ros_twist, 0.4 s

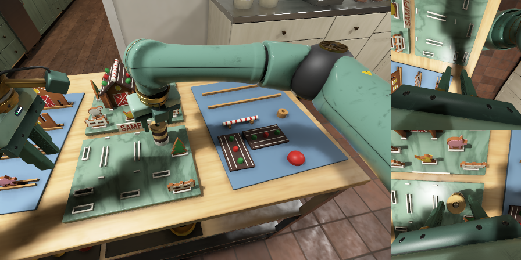R 531 18 92, 24 7 -97, 27 -96 0, 55. L 402 211 180, 0 0 -100, -100 0 0, 23. Base. Head -12 49. Camera 175 -16 454, 65 -13 -75, -20 -98 0

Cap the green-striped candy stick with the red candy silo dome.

right_twist: {linear: {x: 0.000, y: 0.000, z: 0.035}, angular: {x: 0.00, y: 0.00, z: 0.00}}
right_gripper: {position: 0.055}
left_twist: {linear: {x: 0.000, y: 0.000, z: 0.000}, angular: {x: 0.00, y: 0.00, z: 0.00}}
left_gripper: {position: 0.023}
cmd_vel: {linear: {x: 0.000, y: 0.000}, angular: {z: 0.000}}
head: {pan: 0.00, tilt: 0.00}
